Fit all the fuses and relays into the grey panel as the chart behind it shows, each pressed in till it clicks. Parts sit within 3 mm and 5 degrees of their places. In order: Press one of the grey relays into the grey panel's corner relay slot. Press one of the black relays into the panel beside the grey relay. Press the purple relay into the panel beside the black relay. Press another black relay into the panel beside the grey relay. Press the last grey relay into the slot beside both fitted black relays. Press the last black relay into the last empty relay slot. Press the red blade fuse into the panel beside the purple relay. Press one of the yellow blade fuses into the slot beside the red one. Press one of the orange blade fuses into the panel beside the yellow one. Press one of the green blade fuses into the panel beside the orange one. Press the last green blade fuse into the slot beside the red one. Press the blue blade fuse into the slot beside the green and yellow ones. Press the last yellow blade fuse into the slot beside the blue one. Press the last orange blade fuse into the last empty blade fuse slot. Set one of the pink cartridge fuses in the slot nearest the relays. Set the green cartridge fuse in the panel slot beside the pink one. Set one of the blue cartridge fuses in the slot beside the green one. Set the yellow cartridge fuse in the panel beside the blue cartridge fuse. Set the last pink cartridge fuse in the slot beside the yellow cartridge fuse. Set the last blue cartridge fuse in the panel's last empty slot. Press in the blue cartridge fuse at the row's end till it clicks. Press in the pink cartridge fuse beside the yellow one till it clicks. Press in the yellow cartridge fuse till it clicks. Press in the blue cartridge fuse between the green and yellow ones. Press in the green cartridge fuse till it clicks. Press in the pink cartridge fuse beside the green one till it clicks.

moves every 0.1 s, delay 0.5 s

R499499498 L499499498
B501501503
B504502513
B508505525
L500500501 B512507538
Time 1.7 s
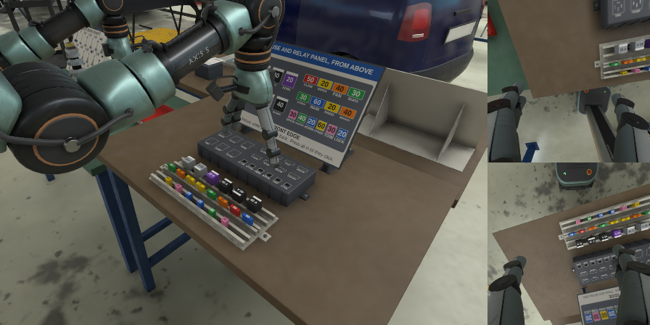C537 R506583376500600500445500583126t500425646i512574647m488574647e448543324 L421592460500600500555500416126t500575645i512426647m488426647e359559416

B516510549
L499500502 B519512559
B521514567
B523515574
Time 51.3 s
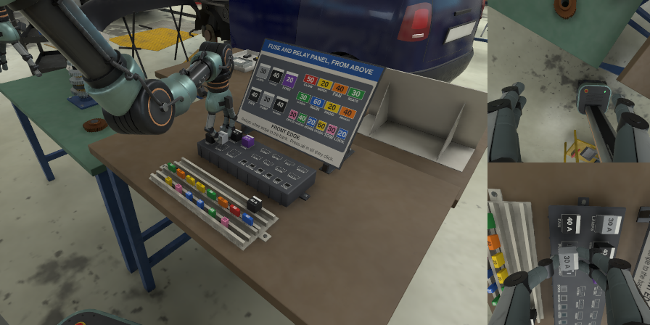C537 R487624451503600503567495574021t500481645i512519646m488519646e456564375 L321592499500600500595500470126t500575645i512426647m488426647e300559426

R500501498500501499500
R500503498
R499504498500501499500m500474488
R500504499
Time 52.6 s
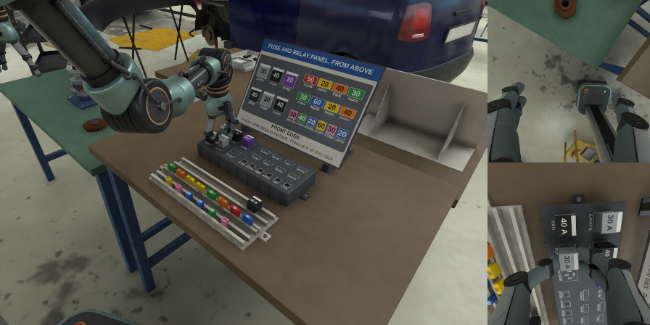C537 R487627451505600504570494571021t500481645i512519646m488519646e455564375 L321592499500600500595500470126t500575645i512426647m488426647e300559426

R500513497
Rt500530484
hold
R500504498t500531483m500475489
R500500498
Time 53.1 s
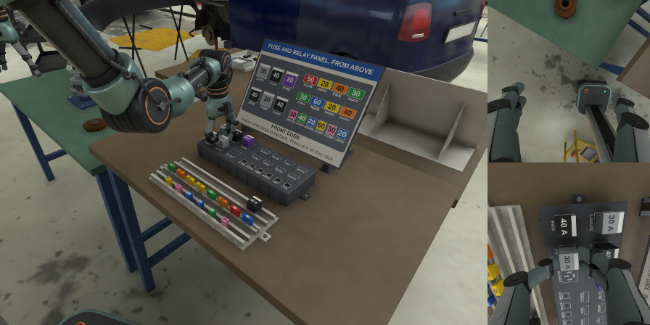C537 R487628451505600504570493571021t500481644i512519646m488519646e455564375 L321592499500600500595500470126t500575645i512426647m488426647e300559426

R500498498
R500497498
R500496498
hold
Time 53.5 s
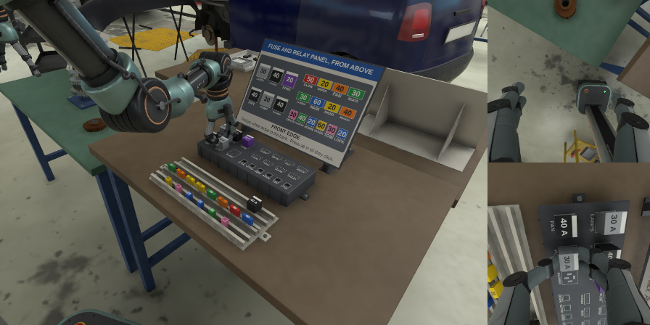C537 R487629451505600504570493572021t500481644i512519646m488519646e455564375 L321592499500600500595500470126t500575645i512426647m488426647e300559426

hold
Rt500525489i500480492m500481493
R500497499t500509497i500493498m500493498
Rt500499500i500501500m500501500
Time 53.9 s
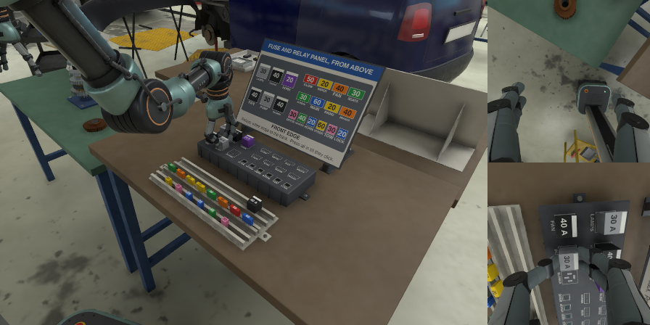C537 R487629451505600504570494572021t500481644i512519646m488519646e455565375 L321592499500600500595500470126t500575645i512426647m488426647e300559426

Rt500498500i500502500m500502500
Rt500497500i500503500m500503500
Rt500497500i500503500m500504500
Rt500494500i500506500m500505500
Rt500496500
hold
Rt500499500
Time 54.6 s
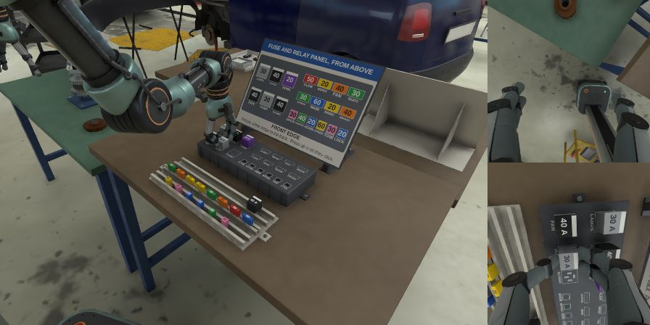C537 R488629451505600504570494572027t500478645i512521647m488522647e455565375 L321592499500600500595500470126t500575645i512426647m488426647e300559426

hold
hold
R500497498
R501490495
